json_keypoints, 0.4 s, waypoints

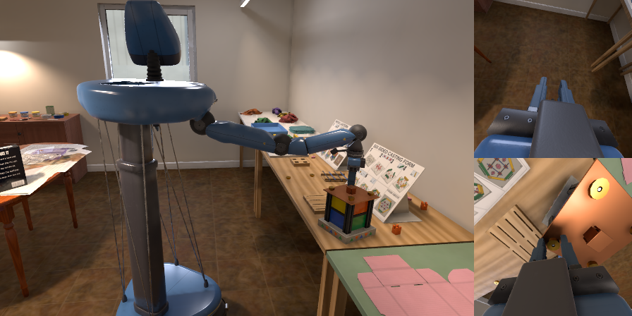R 306 -845 995, 0 0 -100, -99 -16 0, 31. L 481 448 1056, 66 38 -65, 50 -87 0, 26. Base. Camera -1049 -993 1523, 84 45 -31, 47 -88 1
{"right": {"points": [306.1, -844.1, 1114.5, 331.2, -840.5, 994.4, 280.5, -848.7, 994.6]}, "left": {"points": [402.3, 402.0, 1133.7, 492.9, 427.8, 1055.9, 470.0, 467.5, 1055.8]}, "base": [0.0, 0.0, 0.000]}

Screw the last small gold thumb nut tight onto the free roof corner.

{"right": {"points": [306.3, -844.5, 1114.2, 317.7, -821.8, 994.1, 293.9, -867.8, 994.3]}, "left": {"points": [402.2, 402.1, 1133.7, 492.8, 427.8, 1055.9, 469.9, 467.5, 1055.9]}}
